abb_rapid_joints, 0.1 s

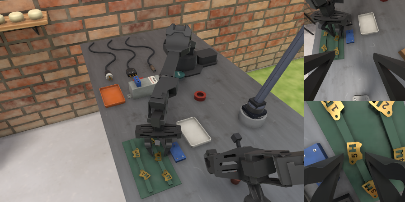R joints 53 52 48 3 69 165, 419 20 17, 8 18 -98, 92 -38 0, 37. L joints 30 -9 122 46 51 82, 321 191 167, 5 -67 -74, -97 14 -20, 66. Camera 587 434 648, -26 -71 -66, -93 36 -2
T_ROB_R: MoveAbsJ [52.9,51.7,48.0,2.8,69.3,164.5], vmax, fine, tool0;
T_ROB_R: g_MoveTo 37.0;
T_ROB_L: MoveAbsJ [29.5,-9.1,121.8,46.2,50.8,81.8], vmax, fine, tool0;
T_ROB_L: g_MoveTo 66.0;

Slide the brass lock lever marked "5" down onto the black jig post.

T_ROB_R: g_MoveTo 35.2;
